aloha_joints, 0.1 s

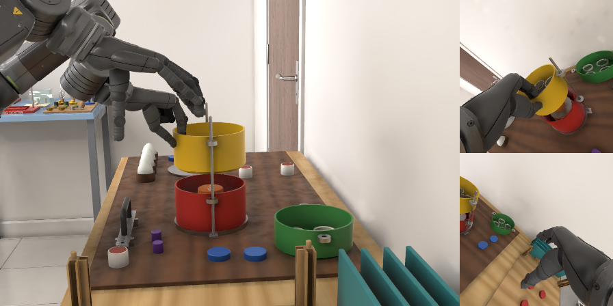R joints 134 70 -87 121 84 -76 45, 469 -261 301, 25 5 -97, 95 17 26, 96, tips 15 -12 123, 21 106 124, 4 106 125, -13 107 122, -28 104 102. L joints 136 15 -110 118 67 -99 122, 493 66 200, 35 17 -92, -84 -39 -38, 0, tips 15 -41 123, 23 -52 125, 6 -53 125, -10 -43 56, -22 -41 51. Torso joints 187. Base. Camera 497 -1108 456, 9 97 -24, 100 -9 -2
[2.372, 0.269, -1.911, 2.063, 1.178, -1.729, 2.134, 0.00, 0.015, -0.041, 0.123, 0.023, -0.052, 0.125, 0.006, -0.053, 0.125, -0.010, -0.043, 0.056, -0.022, -0.041, 0.051, 2.337, 1.220, -1.512, 2.113, 1.463, -1.330, 0.781, 1.00, 0.015, -0.012, 0.123, 0.021, 0.106, 0.124, 0.004, 0.106, 0.125, -0.013, 0.107, 0.122, -0.028, 0.104, 0.102, 0.187, 0.000, 0.000, 0.000]

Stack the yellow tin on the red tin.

[2.326, 0.245, -1.955, 2.086, 1.130, -1.726, 2.205, 0.00, 0.024, -0.084, 0.094, 0.018, -0.028, 0.112, 0.004, -0.029, 0.107, -0.010, -0.043, 0.056, -0.021, -0.041, 0.051, 2.337, 1.221, -1.512, 2.114, 1.464, -1.331, 0.781, 1.00, 0.015, -0.012, 0.123, 0.021, 0.106, 0.124, 0.004, 0.106, 0.125, -0.013, 0.107, 0.122, -0.028, 0.104, 0.102, 0.187, 0.000, 0.000, 0.000]
